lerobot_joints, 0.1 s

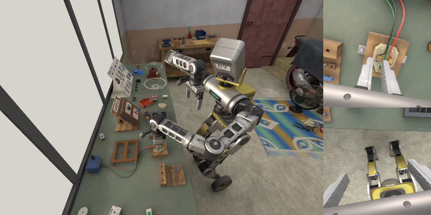R joints 126 11 -81 101 -52 97 -85, 279 22 300, 0 0 -100, 0 -100 0, 110. L joints 83 20 -78 76 -100 96 40, 524 83 80, 4 -1 -100, -25 -97 0, 16. Torso joints 329. Base. Camera 651 597 808, -23 -74 -63, -94 34 -5
{"right_j1.pos": 125.9, "right_j2.pos": 11.4, "right_j3.pos": -80.9, "right_j4.pos": 100.9, "right_j5.pos": -52.1, "right_j6.pos": 97.4, "right_j7.pos": -85.0, "right_grip.pos": 100, "left_j1.pos": 83.3, "left_j2.pos": 20.1, "left_j3.pos": -78.2, "left_j4.pos": 75.8, "left_j5.pos": -99.9, "left_j6.pos": 96.1, "left_j7.pos": 39.6, "left_grip.pos": 15, "t1.pos": 329.0, "forward.pos": 0.0, "left.pos": 0.0, "turn_left.pos": 0.0}

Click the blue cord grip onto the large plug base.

{"right_j1.pos": 125.9, "right_j2.pos": 11.4, "right_j3.pos": -80.8, "right_j4.pos": 101.0, "right_j5.pos": -52.1, "right_j6.pos": 97.4, "right_j7.pos": -85.0, "right_grip.pos": 100, "left_j1.pos": 82.7, "left_j2.pos": 27.4, "left_j3.pos": -77.5, "left_j4.pos": 83.4, "left_j5.pos": -98.6, "left_j6.pos": 97.2, "left_j7.pos": 38.6, "left_grip.pos": 15, "t1.pos": 329.0, "forward.pos": 0.0, "left.pos": 0.0, "turn_left.pos": 0.0}
